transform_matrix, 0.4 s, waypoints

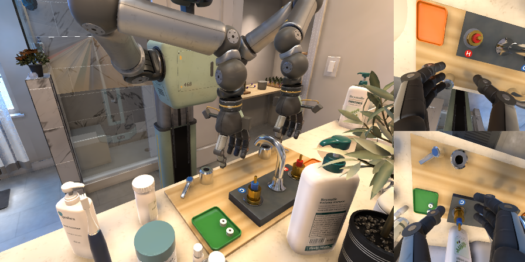R 475 -115 148, 2 3 -100, -32 95 2, 57, tips 0 -38 145, 23 36 147, 0 37 147, -23 36 146. L 477 130 150, 3 3 -100, 16 -99 -3, 54, tips 0 37 145, 23 -35 146, 0 -35 146, -23 -35 146. Base. Camera 863 -468 467, -77 48 -41, 53 85 -1
right matrix: -0.948 -0.318 0.023 0.475 -0.317 0.948 0.034 -0.115 -0.033 0.025 -0.999 0.148; gripper: 0.057; thumb: 0.000 -0.038 0.145; index: 0.023 0.036 0.147; middle: 0.000 0.037 0.147; ring: -0.023 0.036 0.146
left matrix: 0.987 0.162 0.026 0.477 0.161 -0.987 0.030 0.130 0.030 -0.026 -0.999 0.150; gripper: 0.054; thumb: 0.000 0.037 0.145; index: 0.023 -0.035 0.146; middle: 0.000 -0.035 0.146; ring: -0.023 -0.035 0.146
base: 0.000 0.000 0.000

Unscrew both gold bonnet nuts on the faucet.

right matrix: -0.924 0.379 0.048 0.527 0.381 0.923 0.053 -0.103 -0.024 0.067 -0.997 0.147; thumb: 0.000 -0.037 0.145; ring: -0.023 0.035 0.147
left matrix: 0.815 -0.576 0.052 0.528 -0.579 -0.815 0.043 0.117 0.018 -0.065 -0.998 0.149; gripper: 0.055
